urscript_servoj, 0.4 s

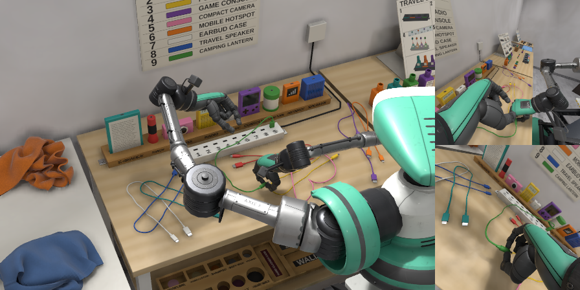R joints 80 3 -85 95 34 -89 80, 465 154 43, -1 2 -100, 99 15 -1, 0, tips 18 35 105, 21 55 107, 7 44 70, -10 41 61, -21 40 55. L joints 108 53 -90 62 149 -94 -23, 521 236 263, -60 -42 -68, -57 82 -1, 11, tips 15 -29 124, 15 -66 125, 6 -44 74, -10 -40 66, -21 -39 59. Torso joints 200. Base. Camera -597 793 1324, 67 -31 -67, -41 -91 1
servoj([1.4005, 0.0527, -1.4751, 1.6558, 0.6021, -1.5499, 1.4031]) # right
rq_move(255) # right
set_thumb([0.018, 0.035, 0.105]) # right
set_index([0.021, 0.055, 0.107]) # right
set_middle([0.007, 0.044, 0.070]) # right
set_ring([-0.010, 0.041, 0.061]) # right
set_little([-0.021, 0.040, 0.055]) # right
servoj([1.8848, 0.9164, -1.5742, 1.0836, 2.6015, -1.6348, -0.3997]) # left
rq_move(225) # left
set_thumb([0.015, -0.029, 0.124]) # left
set_index([0.015, -0.066, 0.125]) # left
set_middle([0.006, -0.044, 0.074]) # left
set_ring([-0.010, -0.040, 0.066]) # left
set_little([-0.021, -0.039, 0.059]) # left
set_torso([0.200])
set_base([0.000, 0.000, 0.0000])

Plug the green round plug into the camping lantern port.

servoj([1.4519, 0.1725, -1.2016, 1.7883, 0.8878, -1.6513, 1.3835]) # right
set_thumb([0.019, 0.043, 0.102]) # right
set_index([0.021, 0.046, 0.103]) # right
set_middle([0.007, 0.044, 0.065]) # right
set_ring([-0.010, 0.041, 0.058]) # right
set_little([-0.021, 0.040, 0.053]) # right
servoj([1.8841, 0.9146, -1.5744, 1.0805, 2.6014, -1.6358, -0.4009]) # left
set_thumb([0.015, -0.028, 0.124]) # left
set_base([0.000, 0.000, -0.0001])
